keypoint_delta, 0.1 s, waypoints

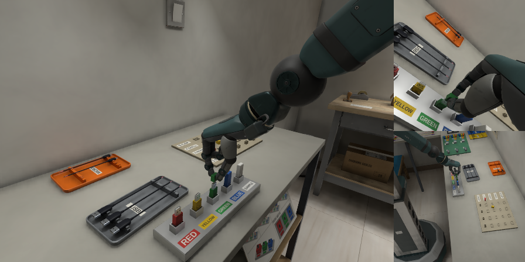R 50 239 403, -3 100 2, -72 -4 69, 0, tips 15 36 124, 16 56 125, 7 44 65. Base. Camera 328, 2 35 94, 100 -5 0

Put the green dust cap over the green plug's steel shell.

R498503500504499499504499499t500505499i501495498m500500501
